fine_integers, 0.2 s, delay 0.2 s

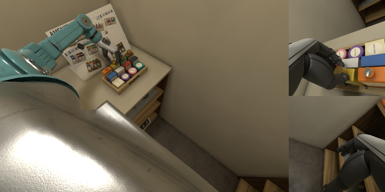R 138 -321 735, 0 0 -100, 88 -48 0, 96, tips 15 -12 123, 21 106 124, 4 106 125. L 389 530 969, 0 -1 -100, -58 81 -1, 15, tips 21 -32 124, 25 -62 125, 5 -62 125. Base. Head 40 58. Camera 85 44 1473, 40 34 -85, 65 -76 0
13846,-32053,73524,-27009,-16040,79,9600,1504,-1204,12307,2121,10565,12424,405,10633,12532,38869,53001,96866,9592,-29893,125,1489,2115,-3218,12386,2482,-6187,12528,523,-6227,12481,0,0,0,7016,10159

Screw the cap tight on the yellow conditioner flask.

13835,-32056,73520,-27008,-16039,71,9600,1500,-1198,12309,2123,10560,12426,403,10630,12534,38867,53002,96966,6804,-30608,52,0,1109,-5417,11486,2208,-4833,12046,541,-5223,12053,1,0,0,6994,10155
